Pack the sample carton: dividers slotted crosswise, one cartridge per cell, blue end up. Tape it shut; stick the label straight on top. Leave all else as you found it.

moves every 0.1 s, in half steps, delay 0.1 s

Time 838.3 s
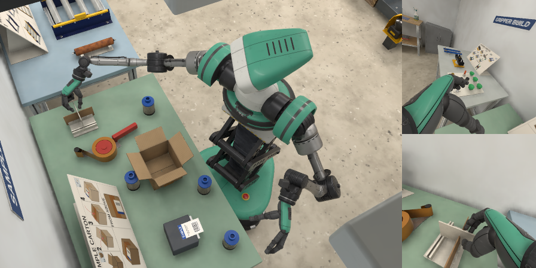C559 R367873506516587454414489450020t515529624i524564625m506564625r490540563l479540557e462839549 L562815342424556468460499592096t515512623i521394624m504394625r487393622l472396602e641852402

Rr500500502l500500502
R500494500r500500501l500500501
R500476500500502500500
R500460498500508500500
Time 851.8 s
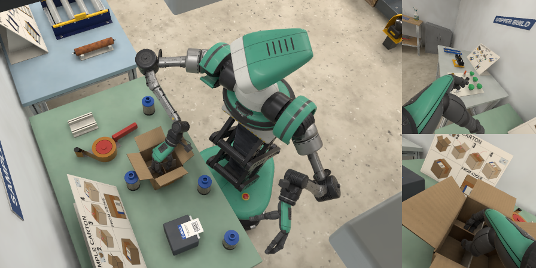C559 R474878431507597476413494451020t515529624i524564625m506565625r490540566l478540559e454818530 L562815342424556468460499592096t515512623i521394624m504394625r487393622l472396602e641852402

R500412500i499500500e499462506
R500396500e502460504
R500386498e502458502
R500406500e502466504
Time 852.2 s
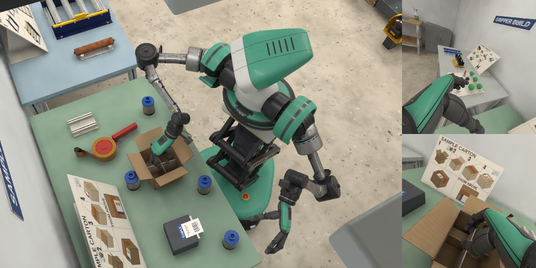C559 R474857431506597475413493451020t515529624i523564625m506565625r490540566l478540559e454809532 L562815342424556468460499592096t515512623i521394624m504394625r487393622l472396602e641852402

R500452500e500484502
R500486500e500494498 Le506498501
hold
hold
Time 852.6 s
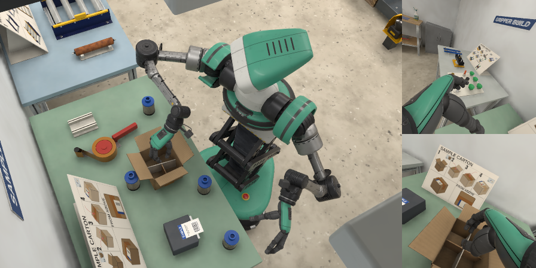C559 R474850431506597476413493451020t515529624i523564625m506565625r490540566l478540559e454806532 L562815342424556468460499592096t515512623i521394624m504394625r487393622l472396602e642852402

hold
Rt500496501i500506502m500496498
Rt499483502i498520503m499485486
Rt500469501i498532501m499478467
Rt500466498i494532497m500483460
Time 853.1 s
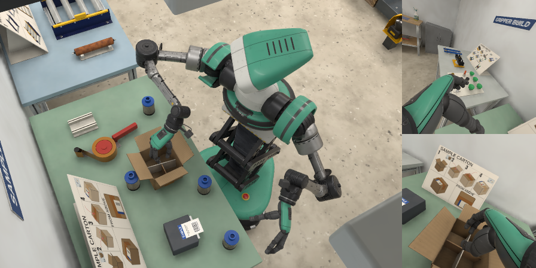C559 R475851431506597476413493451032t514519626i522578628m506553615r490540566l478540559e454806532 L562815342424556468460499592096t515512623i521394624m504394625r487393622l472396602e642852402

Rt501475496i494521495m501496471
Ri495509497m501500485
hold
Rm500500495
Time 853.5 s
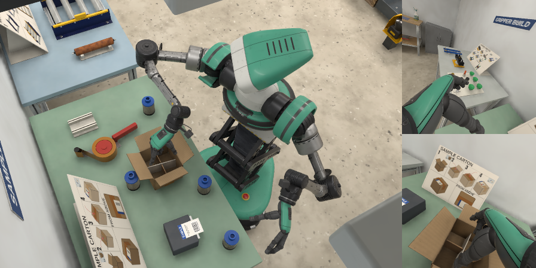C559 R475851431506597476413493451070t515488623i516604624m506543578r490540566l478540559e454806532 L562815342424556468460499592096t515512623i521394624m504394625r487393622l472396602e642852402

hold
R492498497500498498500t500508501i500497501
R467494488497488492500t500514501i500491501
R442490477494476485500t499515501i499489501
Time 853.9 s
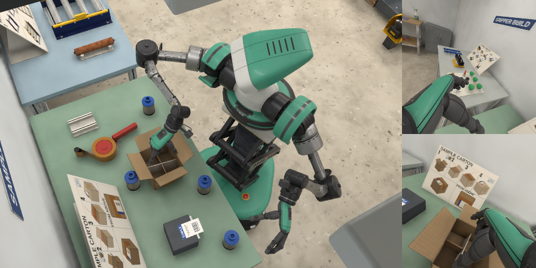C559 R474850431508597476413494450066t515492624i516603625m506543574r490540566l478540559e454807534 L562815342424556468460499592096t515512623i521394624m504394625r487393622l472396602e642852402

R427488472490470483500t499513500i499488500
R423486469488468483500t500513500i500487500
R423486469488468483500t500512500i500487500
R425486470488468483500t500506500i500489500
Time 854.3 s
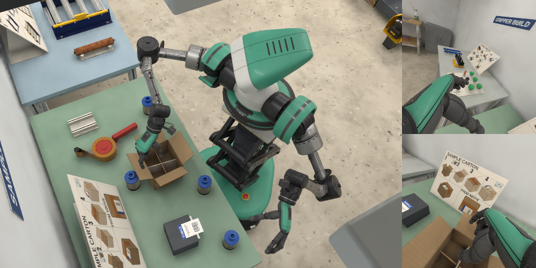C559 R460848425524593473425500434039t515510624i515586625m506543574r490540566l478540559e454809539 L562815342424556468460499592096t515512623i521394624m504394625r487393622l472396602e642852402

R427488472488470483500t500504500i500495500
R427490472490470483500t500501500i500498500e497506475
R430494476490470483500t501509499i501491499m500500498r500500498l501500499
R434500479488470483500t500499500i500499500m500501500r501500500l501499500
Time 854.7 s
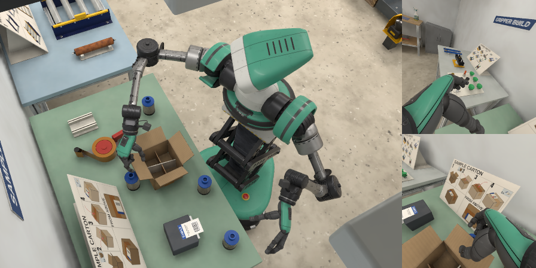C559 R448846420539588474439503421031t515515624i515579625m506543574r490540566l478540559e454810537 L562815342424556468460499592096t515512623i521394624m504394625r487393622l472396602e642852402

R441510485488470483500t501507499i501493499m500500499r500500499
R447520490490468483500t500497501i500504501m500500501r500500501l500500501
R458534501490468483500
R468548513488470483500
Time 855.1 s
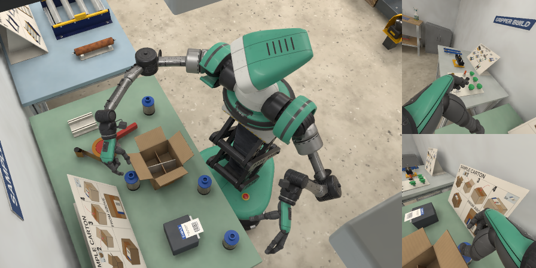C559 R436847417555581478459504409023t515520624i516573625m506543573r490540565l479539559e454815526 L562815342424556468460499592096t515512623i521394624m504394625r487393622l472396602e642852402

R475560523488470483500
R483560524490472485500
R492540517495482491500
hold
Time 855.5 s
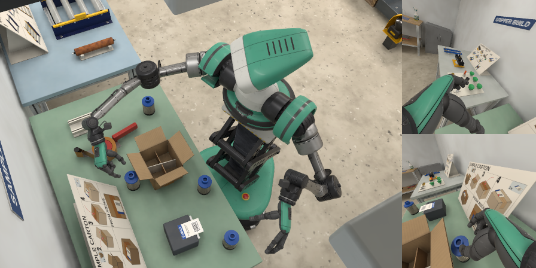C559 R431859421569571486481500402029t515516625i516578626m506543574r490540566l479539560e456824514 L562815342424556468460499592096t515512623i521394624m504394625r487393622l472396602e642852402

R500500502
R500498500500500500500
hold
hold
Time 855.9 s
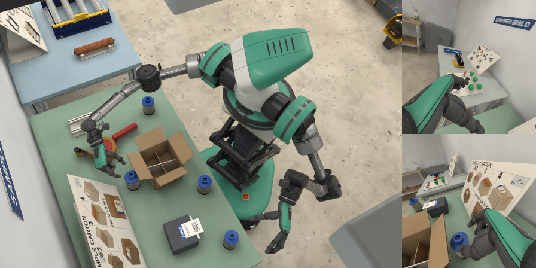C559 R431860421569571487482500402029t515516625i516578626m506543574r490540566l479539560e456824513 L562815342424556468460499592096t515512623i521394624m504394625r487393622l472396602e642852402

R502502500
R516516498
R529530495
R535536494
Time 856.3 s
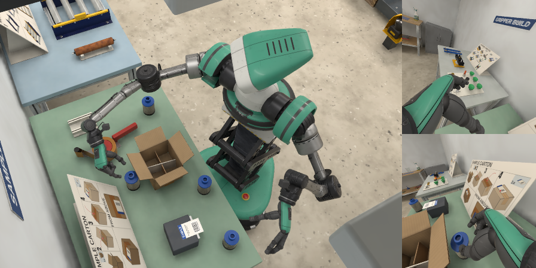C559 R433862421569571487482500402029t515516625i516578626m506543574r490540566l479539560e456826515 L562815342424556468460499592096t515512623i521394624m504394625r487393622l472396602e642852402

R533534494e500510518
R531530493
R527524495
R516516498
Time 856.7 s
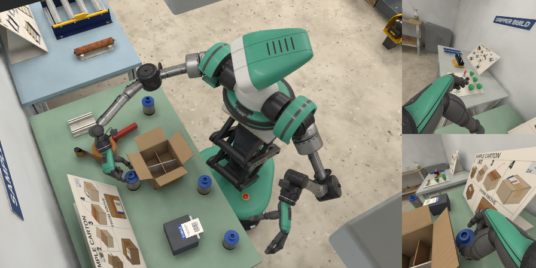C559 R439868419569571487482500402029t515516625i516578626m506543574r490540566l479539560e456828518 L562815342424556468460499592096t515512623i521394624m504394625r487393622l472396602e642852402

hold
hold
hold
Rt500507500i500494500
hold
